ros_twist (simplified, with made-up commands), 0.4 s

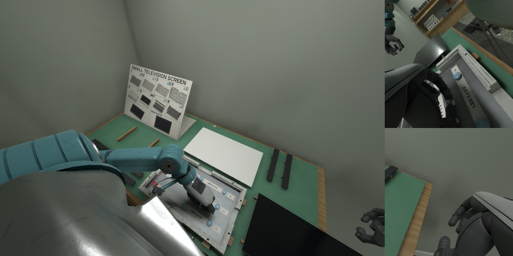R 529 -210 80, 8 23 -97, 99 -13 5, 13, tips 18 28 106, 17 67 107, 6 44 75. L 269 156 16, 1 -5 -100, -29 96 -5, 1, tips 17 -35 106, 21 -57 108, 7 -45 64. Base. Head 45 43. Camera 125 58 554, 52 51 -69, 71 -71 0

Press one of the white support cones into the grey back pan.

right_twist: {linear: {x: 0.000, y: 0.000, z: 0.000}, angular: {x: 0.00, y: 0.00, z: 0.00}}
right_gripper: {position: 0.013}
right_thumb: {thumb_x: 0.000, thumb_y: 0.000, thumb_z: 0.000}
right_index: {index_x: 0.000, index_y: 0.000, index_z: 0.000}
right_middle: {middle_x: 0.000, middle_y: 0.000, middle_z: 0.000}
left_twist: {linear: {x: 0.001, y: 0.000, z: -0.038}, angular: {x: 0.00, y: 0.00, z: 0.00}}
left_gripper: {position: 0.000}
left_thumb: {thumb_x: 0.001, thumb_y: -0.003, thumb_z: 0.000}
left_index: {index_x: 0.001, index_y: 0.003, index_z: -0.002}
left_middle: {middle_x: 0.000, middle_y: 0.000, middle_z: 0.000}
cmd_vel: {linear: {x: 0.000, y: 0.000}, angular: {z: 0.000}}
head: {pan: 0.00, tilt: 0.00}
